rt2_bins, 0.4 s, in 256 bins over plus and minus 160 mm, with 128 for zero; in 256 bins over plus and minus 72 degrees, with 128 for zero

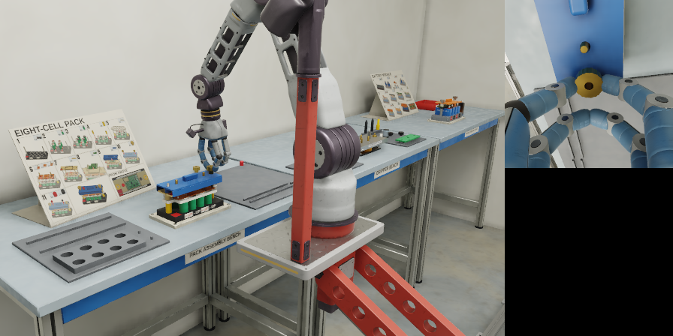R 696 -43 994, -2 -10 -99, 99 -10 -1, 19, tips 17 -17 146, 18 18 146, -18 6 141, -18 -4 141. Base. Camera -374 989 1430, 64 -72 -29, -75 -67 1

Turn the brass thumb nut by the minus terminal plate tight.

0 125 129 127 128 128 108 247 128 128 128 128 128 128 128 128 128 128 128 128 128 128 128
